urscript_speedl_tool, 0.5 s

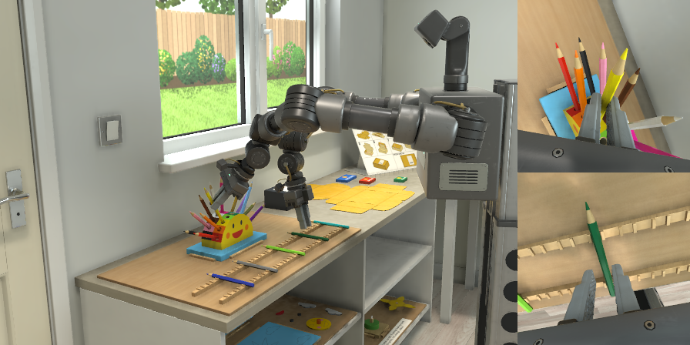R 143 548 1796, 21 97 -15, 55 0 83, 22. L -142 440 1665, -64 76 14, -27 -39 88, 9. Base. Camera 614, 0 20 98, 100 2 0

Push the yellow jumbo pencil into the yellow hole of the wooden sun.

speedl(in_tool([0.001, 0.000, 0.006, 0.00, 0.00, 0.00]), a=5) # right
rq_move(205) # right
speedl(in_tool([-0.013, 0.001, 0.008, 0.00, 0.00, 0.00]), a=5) # left
rq_move(255) # left
set_base([0.000, 0.000, 0.000])
